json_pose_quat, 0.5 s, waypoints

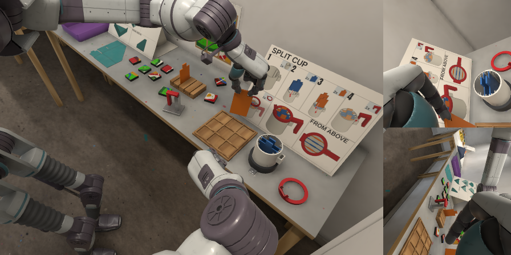R 620 -151 234, 50 51 -70, -65 75 8, 25, tips 21 26 153, 22 90 155, 9 55 93. L 722 125 243, 3 20 -98, -96 28 3, 8, tips 21 -39 153, 23 -79 154, 9 -56 79. Base. Camera 526 -451 746, 3 65 -76, 100 -5 0
{"right": {"position": [0.620, -0.151, 0.234], "rotation": [0.346, -0.310, 0.870, 0.168], "gripper": 0.025, "thumb": [0.021, 0.026, 0.153], "index": [0.022, 0.090, 0.155], "middle": [0.009, 0.055, 0.093]}, "left": {"position": [0.722, 0.125, 0.243], "rotation": [0.070, -0.598, 0.795, 0.072], "gripper": 0.008, "thumb": [0.021, -0.039, 0.153], "index": [0.023, -0.079, 0.154], "middle": [0.009, -0.056, 0.079]}, "base": [0.000, 0.000, 0.000]}

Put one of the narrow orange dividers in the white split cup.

{"right": {"position": [0.620, -0.151, 0.235], "rotation": [0.347, -0.310, 0.869, 0.168], "thumb": [0.022, 0.027, 0.153]}, "left": {"position": [0.788, -0.001, 0.256], "rotation": [0.076, -0.394, 0.915, 0.045], "gripper": 0.000, "thumb": [0.022, -0.047, 0.151], "index": [0.025, -0.071, 0.153], "middle": [0.009, -0.055, 0.080]}}
